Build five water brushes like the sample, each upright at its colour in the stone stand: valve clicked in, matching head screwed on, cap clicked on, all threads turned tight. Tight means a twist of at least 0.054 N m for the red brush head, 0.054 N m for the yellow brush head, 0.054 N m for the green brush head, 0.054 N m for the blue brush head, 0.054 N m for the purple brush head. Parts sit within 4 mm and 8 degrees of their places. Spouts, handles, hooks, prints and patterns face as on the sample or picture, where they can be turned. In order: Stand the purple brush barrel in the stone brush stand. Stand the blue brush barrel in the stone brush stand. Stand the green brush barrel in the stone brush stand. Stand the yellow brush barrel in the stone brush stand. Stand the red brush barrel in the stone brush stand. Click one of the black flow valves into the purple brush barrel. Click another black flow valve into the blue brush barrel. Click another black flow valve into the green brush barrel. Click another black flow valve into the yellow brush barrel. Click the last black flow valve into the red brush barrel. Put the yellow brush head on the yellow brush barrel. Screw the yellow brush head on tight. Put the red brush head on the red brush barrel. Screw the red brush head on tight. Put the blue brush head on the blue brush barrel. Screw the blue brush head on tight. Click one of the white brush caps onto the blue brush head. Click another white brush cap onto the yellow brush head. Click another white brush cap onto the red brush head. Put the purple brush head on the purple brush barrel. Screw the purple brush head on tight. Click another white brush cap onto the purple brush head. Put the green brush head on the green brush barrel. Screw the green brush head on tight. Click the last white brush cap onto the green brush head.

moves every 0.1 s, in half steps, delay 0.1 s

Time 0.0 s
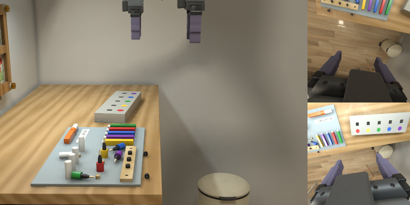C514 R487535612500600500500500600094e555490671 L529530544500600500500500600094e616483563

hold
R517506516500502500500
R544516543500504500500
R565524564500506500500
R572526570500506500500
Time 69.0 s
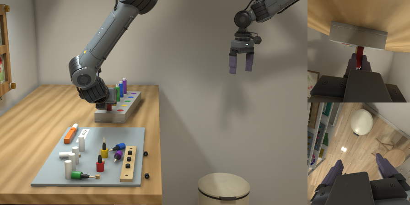C514 R593577683500600500577500564094e662475646 L462591616512540591401500513016e491497550

hold
L500500500500500500513
hold
hold
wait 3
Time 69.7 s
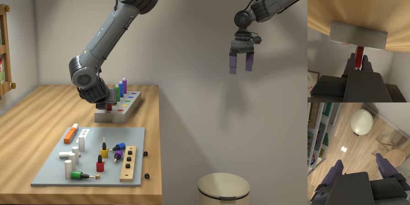C514 R593577683500600500577500564094e662475646 L462592616512540591401500513029e492497550

L500496500
L500478500
L500458500
L499446498
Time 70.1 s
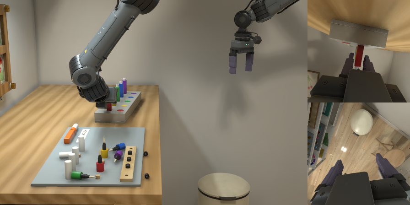C514 R593577683500600500577500564094e662475646 L462589616512540591401500513029e494497547

L501448497498502501495
L505462484489510501500
L510480468479516504500
L516492447474520507500
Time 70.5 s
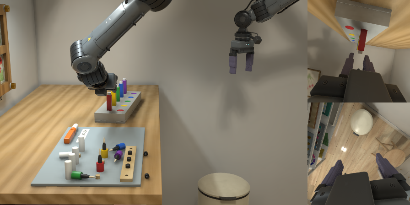C514 R594577683500600500577500564094e662475646 L463579615515544589401500516029e501494538

L523498430474522507500
L523502418474524507500
L524504411473524509500
L526506406472522512500
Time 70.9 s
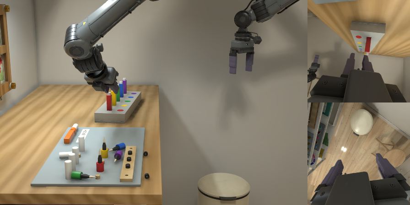C514 R593577683500600500577500564094e662475646 L466578602524559577405500530024e501487528

L529510402474522511500
L527512399474524511500
L526512397475524513500
L528512396476522515500
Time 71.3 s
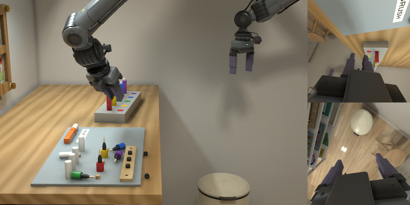C514 R593577683500600500577500564094e662475646 L473580578531577556413500548024e501477518

L528514396475522517500e510450463
L524516398476524519500e510452466
L522518399478524518500e515460472
L523518400478522518500e521462476
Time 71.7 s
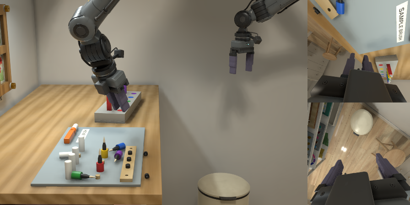C514 R593577683500600500577500564094e662475646 L478583558529588538421500561024e503466510

L522520403479522520500e522464477
L520522407480522522500
L519524414482522523500
L516526422482522523500
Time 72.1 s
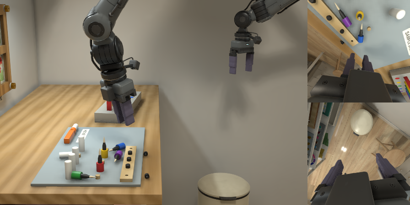C514 R593577683500600500577500564094e662475646 L483588534518597516434500576024e508459505

L513528433482522523500
L507526456486518521500
L503522476490514516500
L500514491
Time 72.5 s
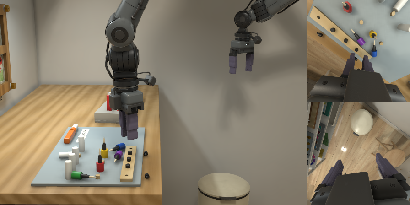C514 R593577683500600500577500564094e662475646 L486594520503600502447500585024e515457503

hold
hold
hold
L502520499
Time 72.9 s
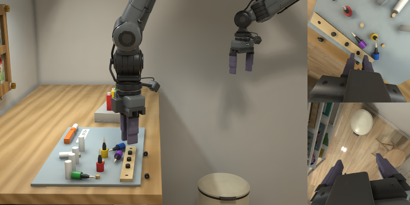C514 R593577683500600500577500564094e662475646 L486596518500600500450500587024e516458504

L502538499498502501500
L503536501
L502524499500500500500
L499516498
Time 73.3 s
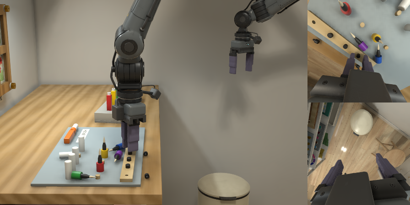C514 R593577683500600500577500564094e662475646 L486602519499600500451500587024e516463506

L500510500
hold
hold
L500500500500500500476
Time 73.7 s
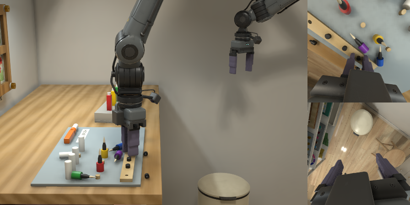C514 R593577683500600500577500564094e662475646 L486604518500600500451500587024e517466507

hold
hold
hold
hold
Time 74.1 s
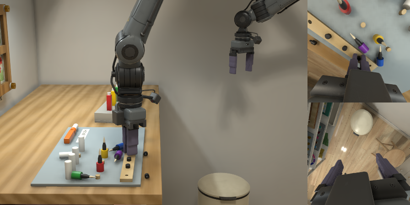C514 R593577683500600500577500564094e662475646 L486604518500600500451500587011e517466507

hold
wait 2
L500482500
L498462505e493462481
L497452529500508500500
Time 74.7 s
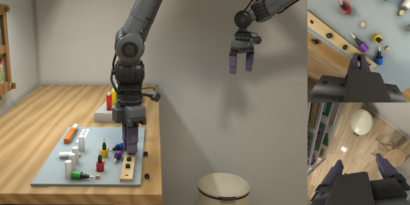C514 R593577683500600500577500564094e662475646 L486601519500600500451500587011e517464507

L493450557500514500500
L495458581500514500500
L492466594500514500500
L489474602500512500500
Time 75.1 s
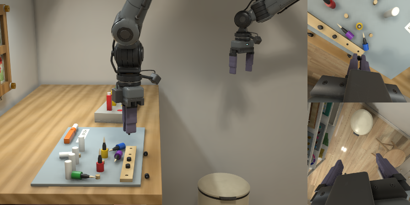C514 R593577683500600500577500564094e662475646 L485591532499600499459500591011e514457503

L489476602500510500500
L491478601502510499500e477528516
L492480603502510499500
L489482605500510500500
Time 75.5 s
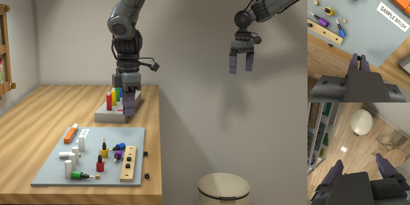C514 R593577683500600500577500564094e662475646 L483586552499600500465500594011e510461506

L490484604500510500500
L492484603500510500500
L492484603500510500500
L490486604500510500500
